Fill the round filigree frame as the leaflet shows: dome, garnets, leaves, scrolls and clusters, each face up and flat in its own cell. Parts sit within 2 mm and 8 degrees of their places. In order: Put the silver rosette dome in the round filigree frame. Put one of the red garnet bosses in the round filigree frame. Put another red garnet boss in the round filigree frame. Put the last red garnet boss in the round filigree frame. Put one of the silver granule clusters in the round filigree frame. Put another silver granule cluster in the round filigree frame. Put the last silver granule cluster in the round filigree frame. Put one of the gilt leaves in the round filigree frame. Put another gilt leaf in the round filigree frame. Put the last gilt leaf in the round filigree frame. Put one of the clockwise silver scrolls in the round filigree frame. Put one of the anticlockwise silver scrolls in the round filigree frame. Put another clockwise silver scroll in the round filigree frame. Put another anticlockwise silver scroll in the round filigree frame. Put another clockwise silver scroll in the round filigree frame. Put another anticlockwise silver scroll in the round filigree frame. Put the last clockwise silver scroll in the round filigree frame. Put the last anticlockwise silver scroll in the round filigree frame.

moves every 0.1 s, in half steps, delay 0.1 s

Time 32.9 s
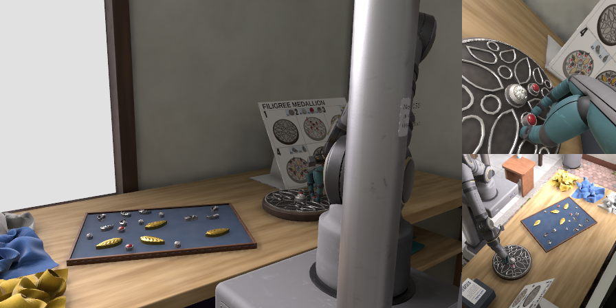C512 R558585509499600502475498597011t513521605i513552605m506537560e573488424

Ri499510500
hold
Ri500502500
R500496500i500497500
R500488500i500496500
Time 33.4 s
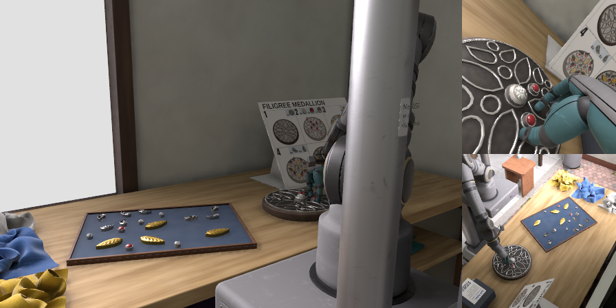C512 R558585509499600502475498597017t512520605i512563605m506536562e573488424

R494474498i500497500
R483458495500496500500
R457454485500492500500
R424460474500488500500
R396472463500486500500
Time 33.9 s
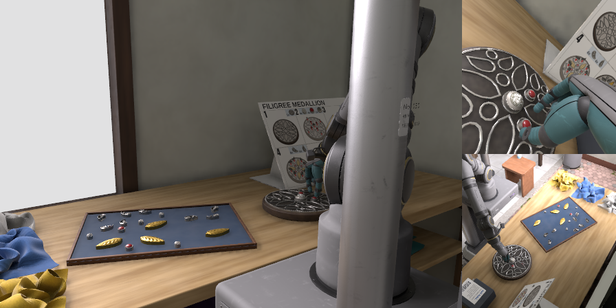C512 R556580509499600502474498596015t512520605i513559605m506536562e571485422

R376484455500486500500
R367492451500484500500
R361496449500484500500
R361498449500482500500
R359500448500482500500
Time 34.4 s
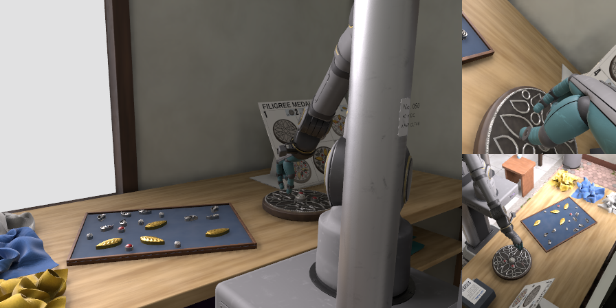C512 R535576501499600502465498594015t512520605i513559605m506536562e561480418

R361500449499484502500
R359500448499484502500
R359498448499484502500
R359500448500482500500
R359498448500482500500
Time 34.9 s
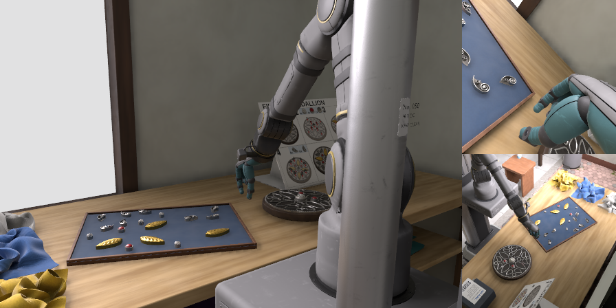C512 R508576491499600502455498589015t512520605i513559605m506536562e547478415

R359498448500482500500
R359498448500482500500
R357498447500482500500
R357500447500484500500
R357500447500484500500
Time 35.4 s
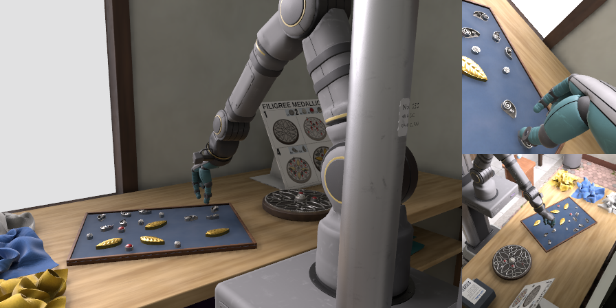C512 R482576481499600502445498583015t512520605i513559605m506536562e532479411

R360500446500484500500
R359498448502482501500
R364504448502482501500
R369512450502484501500
R390526458500486500500
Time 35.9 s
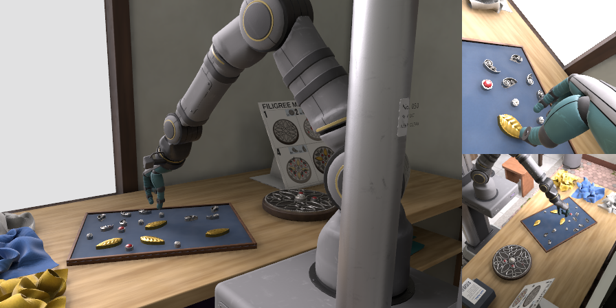C512 R455576472499600502436498577015t512520605i513559605m506536562e517483406

R419542470499488502500
R449548482499490502500
R476542490
R491528496
hold
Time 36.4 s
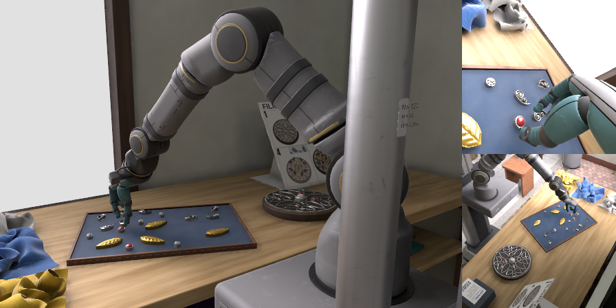C512 R440583466499600501431498572015t512520605i513559605m506536562e508490406

hold
hold
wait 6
R503502503
R503508503
R503516503
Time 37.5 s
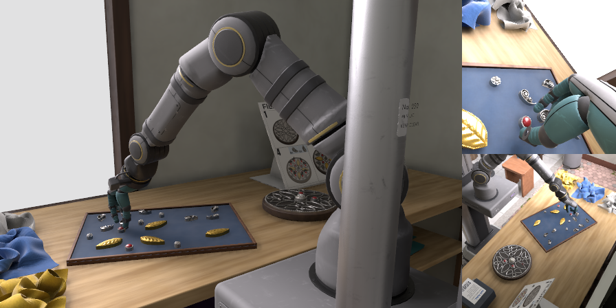C512 R439585465498600502430498572015t512520605i513559605m506536562e507491407

R502522505
R502520505
R502516505
hold
hold
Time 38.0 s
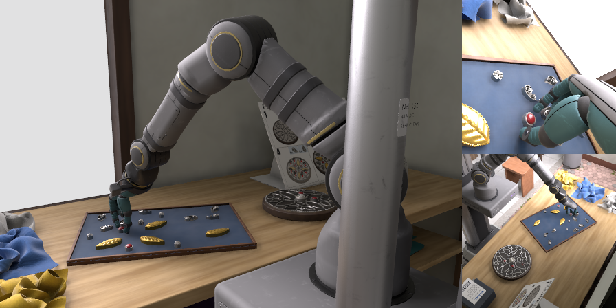C512 R440589466498600501430498572015t512520605i513559605m506536562e506493408

Rt500501499
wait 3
Rt500502500i500498500
Rt500504500i500493500
Ri500496500
Rt500504500i500496500
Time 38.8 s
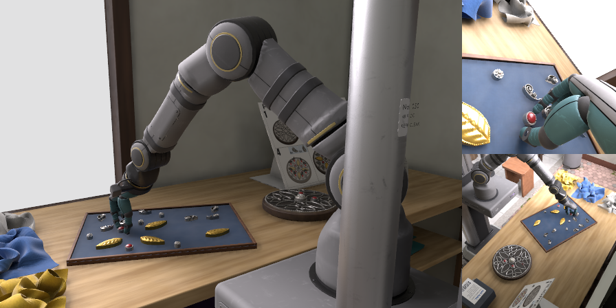C512 R440589466498600501430498572013t513521604i513556605m506536562e506493408

Rt500504500i500496500
Rt500504500
Rt500505500
Rt500505500i500498500
Rt500502500
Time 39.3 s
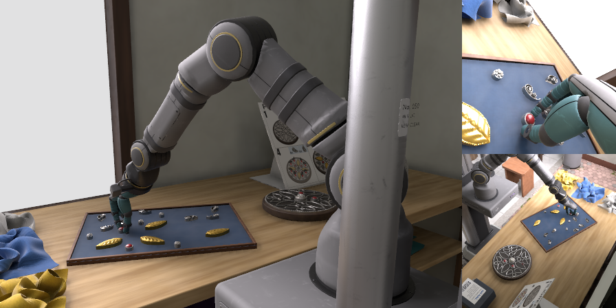C512 R440589466498600501430498572008t513523605i513551605m506536562e506493408

R500494500t500503499i500498499m500500499
R502484501t500504499i500496499
R507462505m500500498
R518440509
R547432523
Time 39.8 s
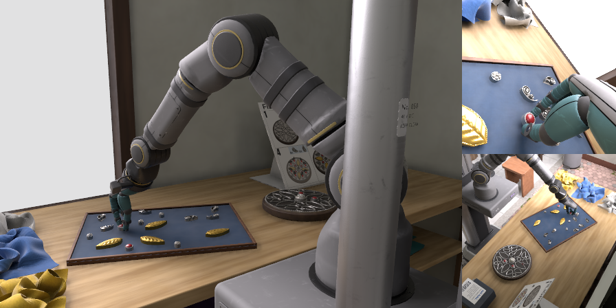C512 R440586466498600501430498572006t513525605i513550605m506537560e507492408

R578436536
R611454551
R629472560
R640488565
R644494566
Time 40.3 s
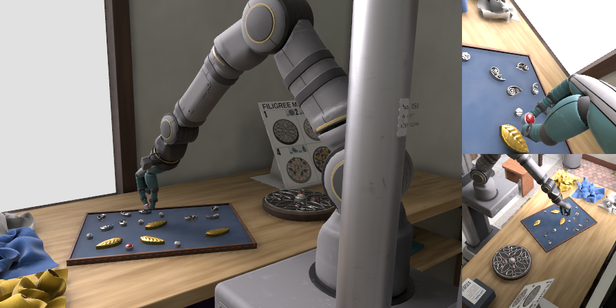C512 R456577474498600502430497572006t513525605i513550605m506537560e520484411

R646498567
R647498570
R647498570
R649498570e606506532
R649498570
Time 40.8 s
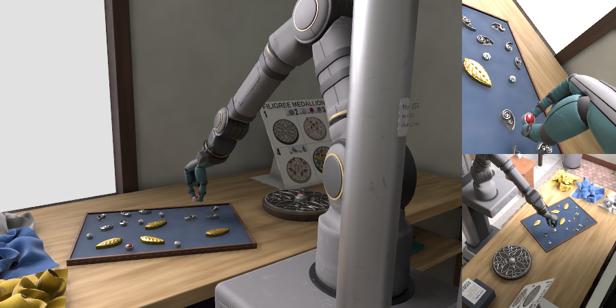C512 R483576486498600502430498571006t513525605i513550605m506537560e540481420

R649498570
R647498570
R647500568
R647500568
R647500568
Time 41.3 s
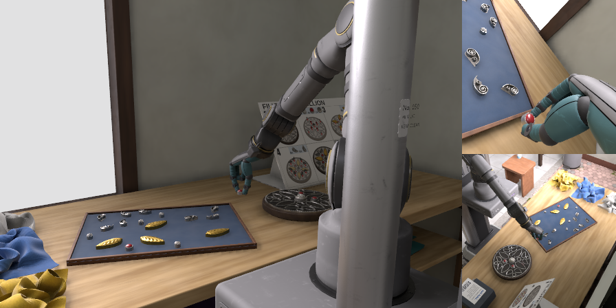C512 R511576499498600502430498571006t513525605i513550605m506537560e558484424

R642502565
R633506562
R611518551
R586528539
R555530524
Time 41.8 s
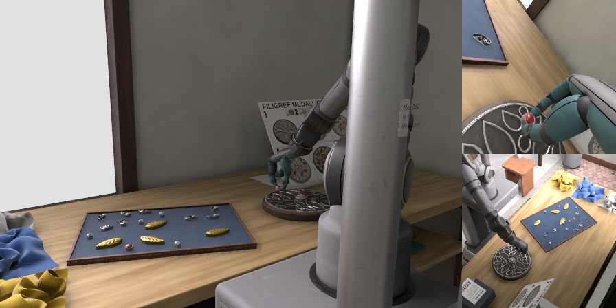C512 R536577511498600501430498571006t513525605i513550605m506537560e572490428

R527528513
hold
R504510501
hold
hold
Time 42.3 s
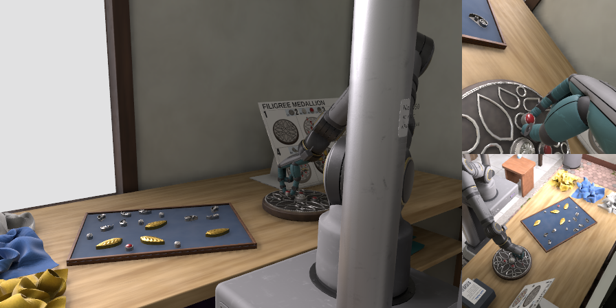C512 R541582513498600501430498571006t513525605i513550605m506537560e575495430

hold
hold
hold
R497500501
hold
hold
R498500499
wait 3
R497506501
R497512503498500499500
R497516503
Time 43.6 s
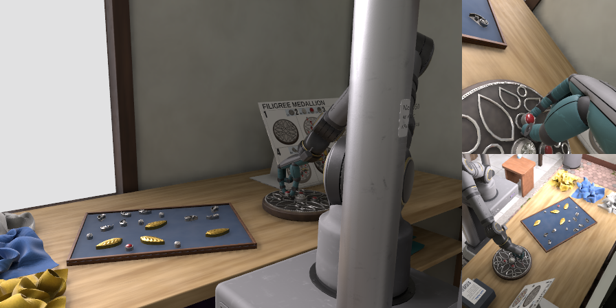C512 R541582513498600501430498572006t513525605i513550605m506537560e575495430

R497516503
R497512501
hold
hold
hold
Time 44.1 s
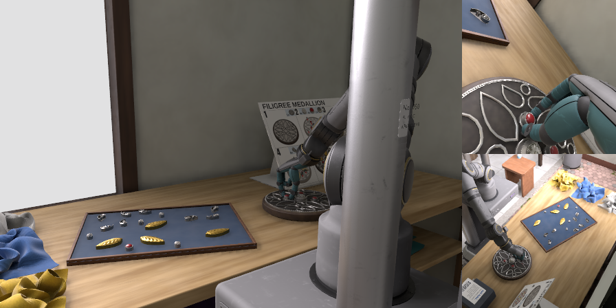C512 R540585513498600501430498572006t512525605i513550605m506537560e575496432

Rt501502500i500498500
Rt500501500i500499500
R500500500t500499500i500501500
Rt500498500
Rt500498500i500502500
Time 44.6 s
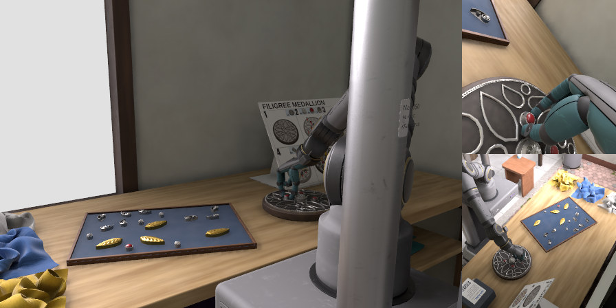C512 R540585513498600501430498572007t512524605i513551606m506537560e575496432

Rt500497500i500503500
Rt500496500i499507500
Rt501498500i500506500m500500501
Rm500500502
Ri500504500
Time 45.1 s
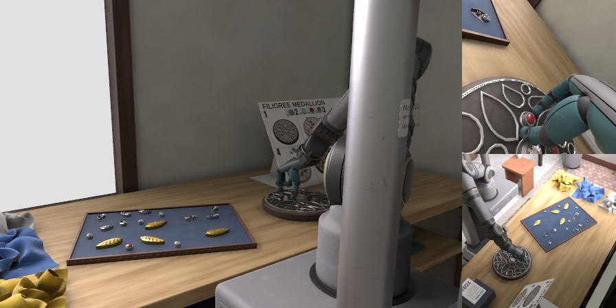C512 R540585513498600501430498572012t513521605i513555605m506536560e575496432

Ri500504500
Ri499505500
Rm499500501
R499492502i499505501
R497484501i499505501
R490468494500498500500i499505501
R477454482i500499500
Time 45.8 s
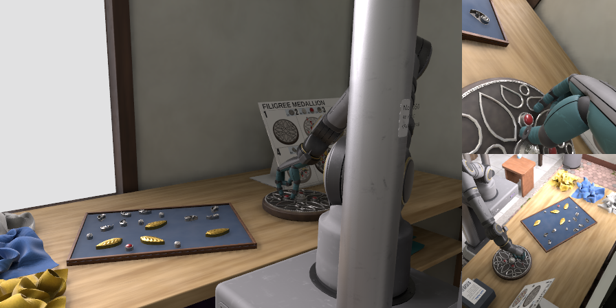C512 R540583513498600501430498572015t513521605i512560605m505536562e575496431

R451454461500496500500
R426464442500496500500
R405478425500494500500i500498500
R392490416500494500500
R385496411500494500500
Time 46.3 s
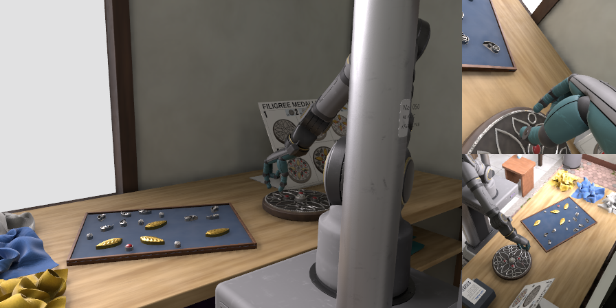C512 R529577505498600501428498570015t513520605i513559606m505536562e571489426

R384498408500494500500
R384500408500494500500
R384500408500494500500
R384500408500494500500
R384500408499494502500
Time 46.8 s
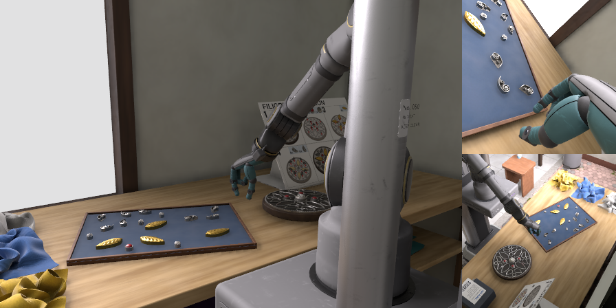C512 R507576488499600502426498567015t513520605i513558606m505536562e562482420

R384500408499492502500
R384500408
R383500410500492500500
R383498410
R385498411500494500500
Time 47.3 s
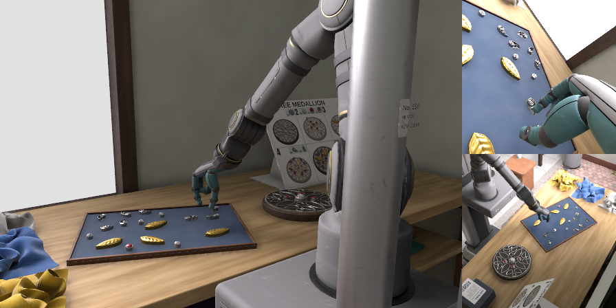C512 R485577470498600501423498564015t513520605i513558606m505536562e549478414

R387498412500494500500
R387498412500494500500
R387498412500492500500
R389504412
R395514417502494501500
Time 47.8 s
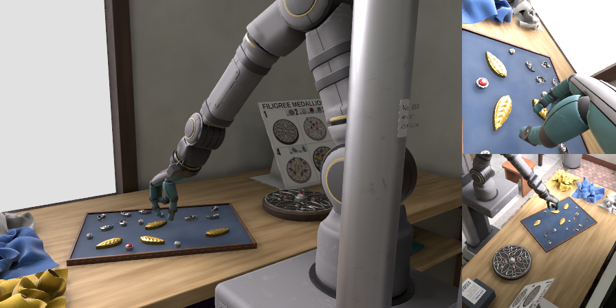C512 R464577454499600501421498561015t513520605i513558606m505536562e533476405

R415530432502494501500
R438544451
R464544473
R482538486
R493524495499498502500
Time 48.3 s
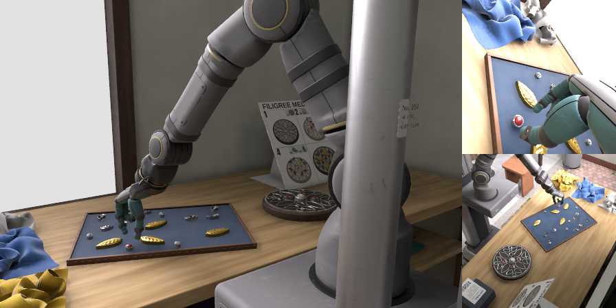C512 R450583443498600501419498559015t513520605i513558606m505536562e520480398

hold
hold
hold
hold
hold
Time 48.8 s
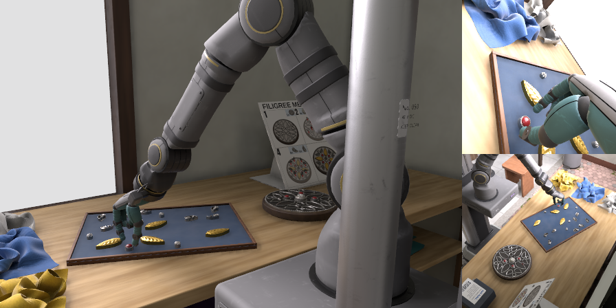C512 R450585443498600501419498558015t513520605i513558606m505536562e518481400

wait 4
R504508501
R503516503501500498500
R503522503
R501520503
R500514500
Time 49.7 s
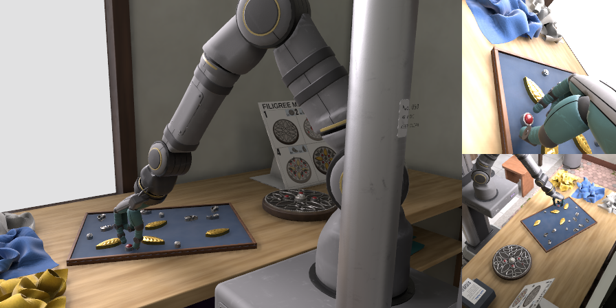C512 R450588443499600501419498558015t513520605i513558606m505536562e517482401

hold
hold
hold
Rt500504500i500496500
Rt500506500i500494500
Ri500494500
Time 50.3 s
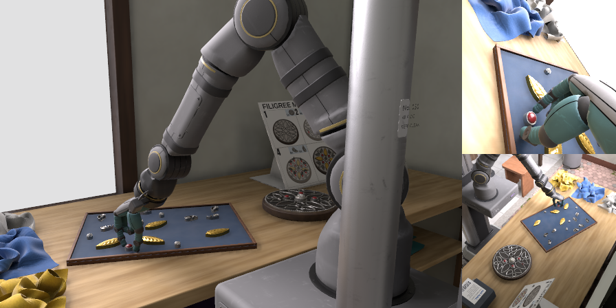C512 R450589443499600501419498558013t513521605i513557606m505536562e516483402

Rt500507500i500494500
Rt500504499i500496499m500500499
Rt500505499i500496499m500500498
Rt500506499
R501494503
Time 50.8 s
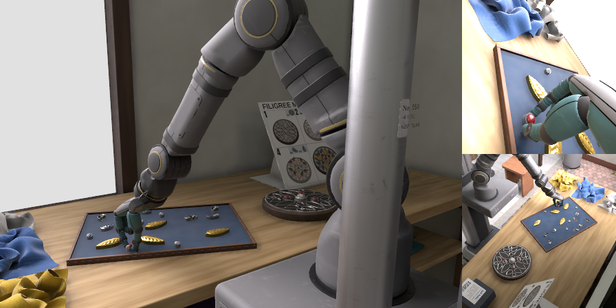C512 R450589443499600501419498558007t513525605i513551605m505537561e516483402

R501484503m500500499
R505464504i500496499
R513444510500502500500
R540434525500504500500
R565436541t501503499i501497499
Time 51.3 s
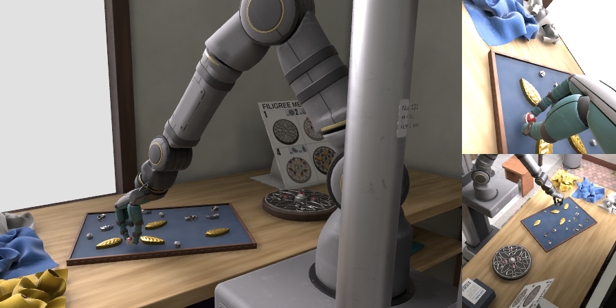C512 R451584443499600502419498558006t512526605i513552606m505537560e519481400

R586454554500506500500
R595472559
R597488558500506500500t500504499
R599494559i500496499
R598498561500504500500
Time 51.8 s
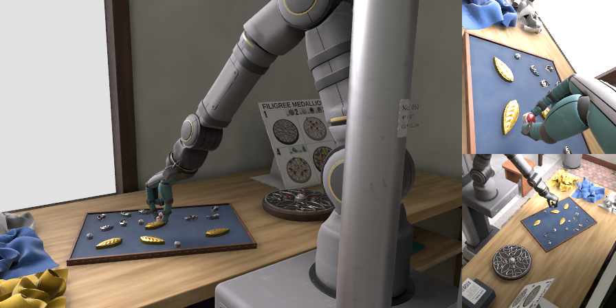C512 R466577453498600502421498561006t513526605i513552605m505537560e532476403

R603498565500504500500
R607498567500506500500
R616496570
R621496574500506500500
R626496578500506500500
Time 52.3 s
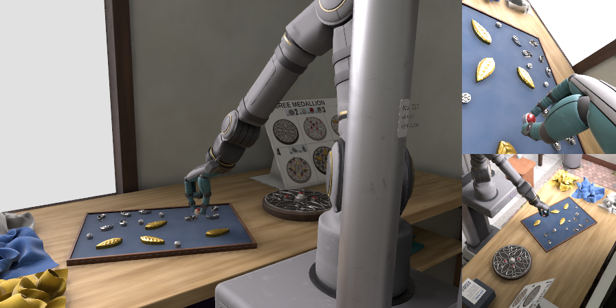C512 R486577464499600502422498563006t513526605i513552605m505537560e547476410

R630498580500508500500
R630498580500508500500
R630500578500508500500
R630500578500508500500
R630500578500506500500
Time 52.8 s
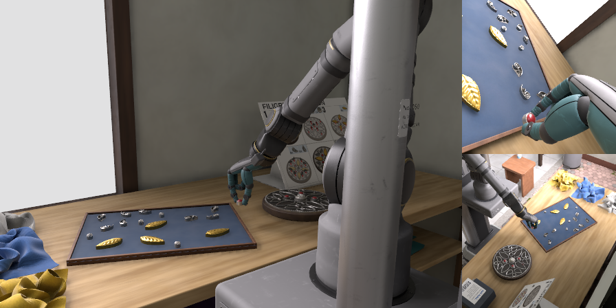C512 R510576479499600502425498566006t513526605i513552605m505537560e564479414

R630500578500506500500
R630500578500506500500
R627502577500506500500
R622504572500506500500
R608514565500506500500
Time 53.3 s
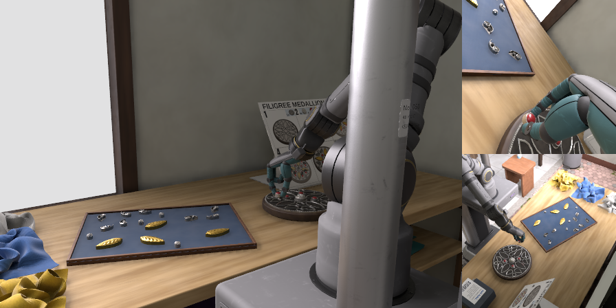C512 R534576494498600502428498569006t513526605i513552605m505537560e577485416

R587524552
R561530537501504498500
R533530520
R515524510
hold
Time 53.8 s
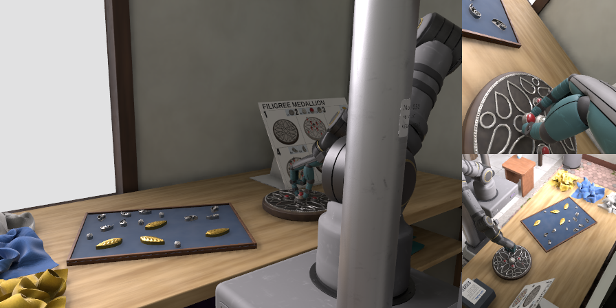C512 R548581502499600502430498571006t513526605i513552605m505537560e584492420

hold
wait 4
R498500499
R496500499
hold
hold
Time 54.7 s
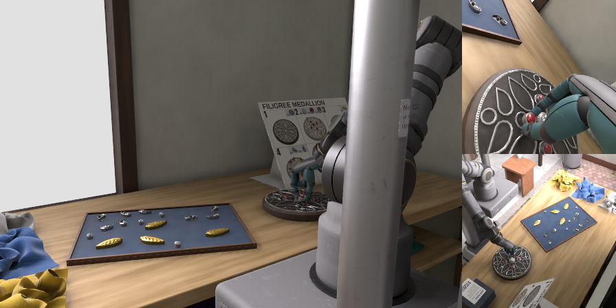C512 R548582502499600502430498571006t513526605i513552605m505537560e585493421

hold
hold
R497506501
R495512502498500499500
R495516502
R497516501
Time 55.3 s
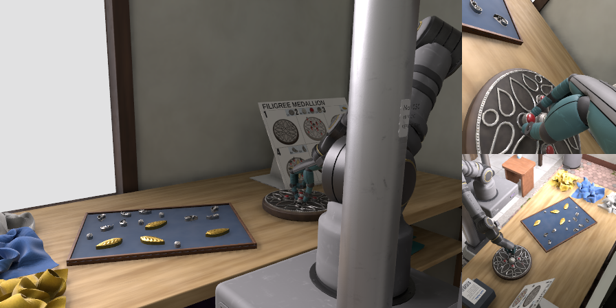C512 R548583502499600501430498571006t513526605i513552605m505537560e585493421

R499512502
hold
hold
hold
Rt501503499i500498499
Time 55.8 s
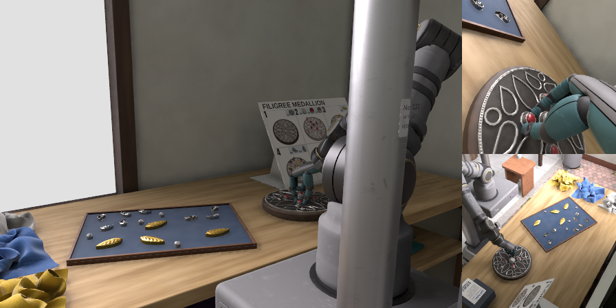C512 R548585502499600501430499571006t513526605i513551605m505537560e585494423

Rt500501500i500499500
Rt500499500i500501500
Rt500499500i500502500
Rt500498500i500503500
Rt500498500i500504500
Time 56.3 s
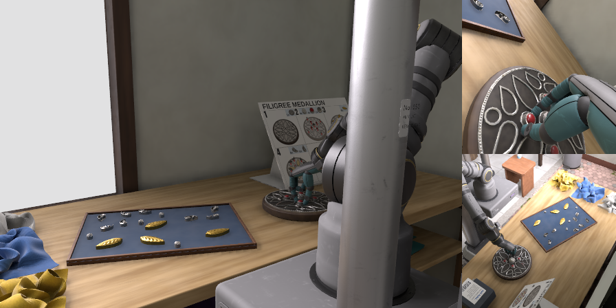C512 R548585502499600501430499571008t513524605i513552605m505537560e585494423

Rt500494499i500507500
Rt500496499i499508500m500500501
Ri499509501m500500502
Ri499509501
R497500501t499500500i499509501
R497494501i499509501
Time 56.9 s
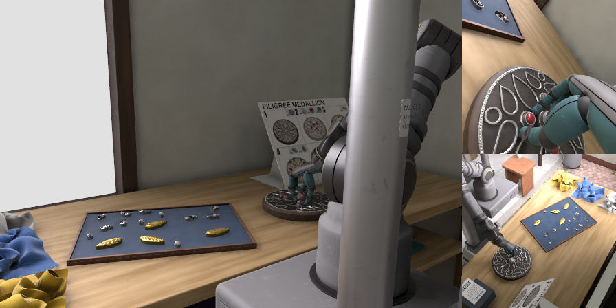C512 R548585502499600501430499571013t513520604i513555604m505537562e585494423

R496484500i499510502
R486468499500502500500t500502500i500502501
R474454496i500495500m500500499
R441454491500504500500t500500501i500496499m500500501
R410464488500506500500t500502500i500496499m501500500
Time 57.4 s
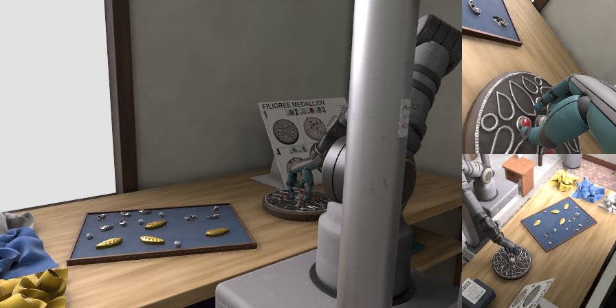C512 R546581502499600501430499572015t513521604i513561606m505537562e583492421

R383478485500506500500t500499500i500499500m500500501
R367488481500508500500
R359494480
R357496480500508500500
R356498479500508500500
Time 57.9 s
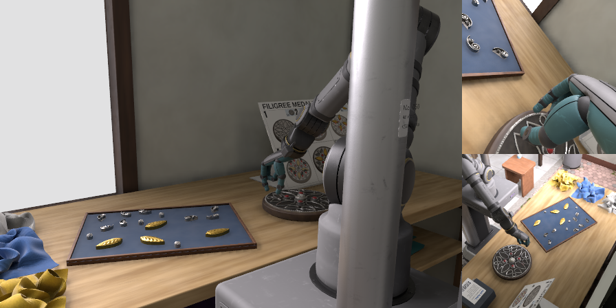C512 R526576499499600501433499574014t513521604i513559605m505536562e570485422

R356498479502508501500
R356498479501508503500
R356498479502508501500
R356498479
R356498479502506501500
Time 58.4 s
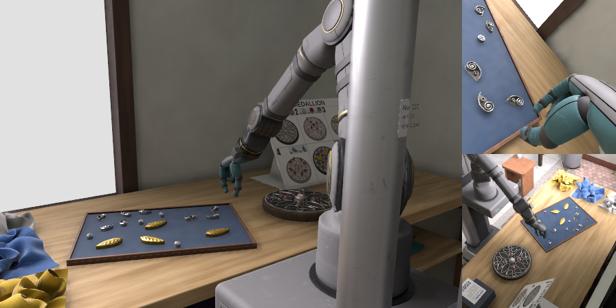C512 R499577495499600501437499578014t513521604i513559605m505536562e550482423

R356498479502506501500
R356500479502508501500
R360506478502508501500
R371518478
R399534483502506501500
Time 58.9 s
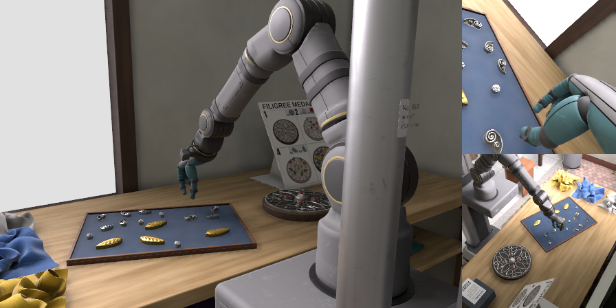C512 R472577492499600501441498581015t513521604i513559605m505536562e528485420

R432546488
R462544493
R482534497
R494522500
hold
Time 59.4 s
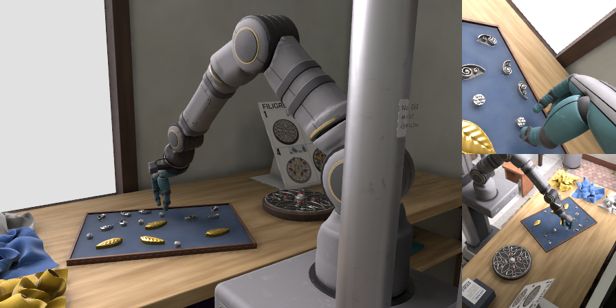C512 R459584489499600502443498582015t513521604i513559605m505536562e516491419

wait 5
R502498501
hold
hold
R504508501t500502500i500497500
R504516501m500500499
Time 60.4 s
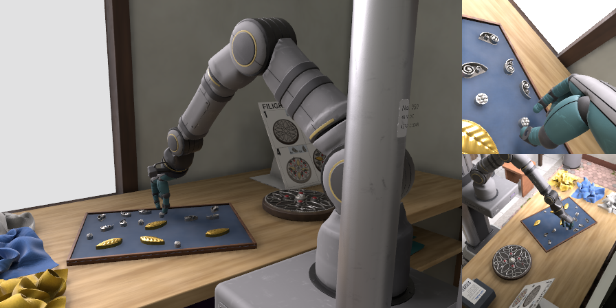C512 R458585489499600502443498582014t513521604i513559605m505536562e515492419

R504522501m500501500
R502522501i500499500m500500501
Rm500500501
hold
hold
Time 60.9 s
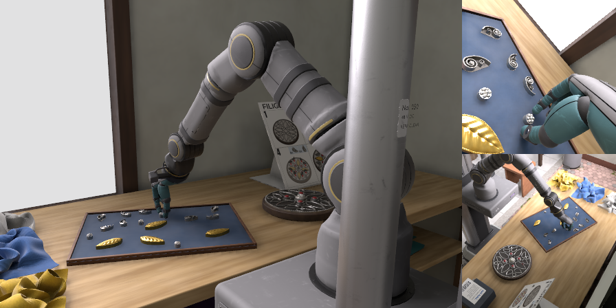C512 R459589490499600502443498582012t513522604i513556606m505537563e514493420

hold
Rt500502500i500496500
Rt500504500i500494500
hold
Rt500505500i500495500
Rt500505500
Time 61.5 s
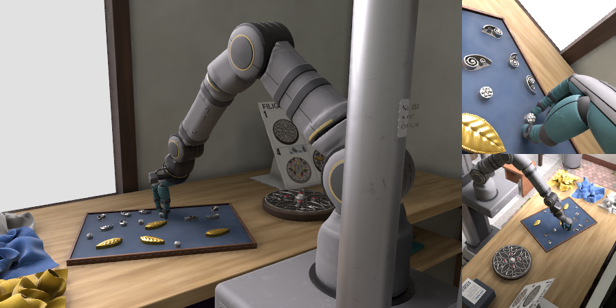C512 R459589489499600502443498582007t513525604i513551606m505537563e514493420

Rt500505500
Rt500502499i501496499m500500499
Rm500500498
Rt500503499i501494499
R500492500m500500498
